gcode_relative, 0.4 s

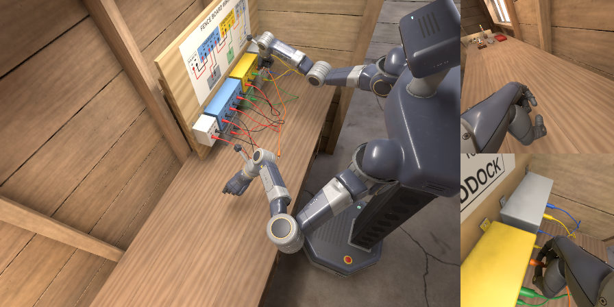R 698 -428 188, 35 24 -91, -11 -95 -29, 0, tips 14 37 105, 18 58 108, 6 45 63, -10 43 56, -22 42 51. L 552 278 115, 42 -13 -90, -30 -95 0, 10, tips 18 -29 106, 17 -65 108, 7 -43 74, -10 -40 66, -21 -39 59. Base. Camera 202 652 1047, 37 -46 -81, -89 -43 -16

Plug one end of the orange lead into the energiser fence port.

T1 G91 G1 X2.7 Y0.6 Z-0.2
T1 M100 (little) -0.9 0.4 -1.0
T2 G91 G1 X0.0 Y-0.4 Z0.1 A0.0 B0.0 C0.0 S10.4
